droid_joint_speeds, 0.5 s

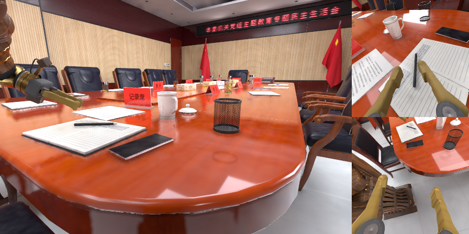R joints 120 59 85 125 131 54 4, 359 -91 242, 5 73 -68, 85 -39 -35, 100. L joints 111 45 -52 49 -89 99 -126, 459 631 88, 65 -57 -50, -66 -75 1, 37. Torso joints 256. Camera 165 51 171, 82 53 -23, 54 -84 -1

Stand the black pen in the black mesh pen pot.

[0.02, -0.01, 0.03, -0.03, 0.03, 0.04, 0.01, 0.00, 0.04, -0.01, -0.03, 0.00, 0.00, 0.01, 0.03, 0.63, -0.049]
